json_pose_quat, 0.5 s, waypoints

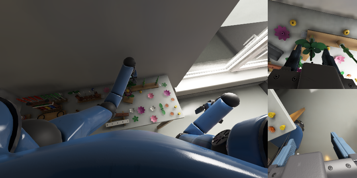R 328 -479 137, 0 0 -100, 0 -100 0, 94. L 553 54 136, 0 0 -100, 24 -97 0, 56. Base. Head 3 62. Camera 95 3 869, 47 2 -88, 5 -100 0
{"right": {"position": [0.328, -0.479, 0.137], "rotation": [0.000, -1.000, 0.000, 0.000], "gripper": 0.094}, "left": {"position": [0.553, 0.054, 0.136], "rotation": [0.002, -0.992, -0.123, 0.000], "gripper": 0.056}, "base": [0.000, 0.000, 0.000], "head": [0.050, 1.077]}

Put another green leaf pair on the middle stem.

{"left": {"position": [0.545, 0.122, 0.204], "rotation": [-0.012, -0.991, -0.122, -0.056]}, "head": [0.048, 1.077]}
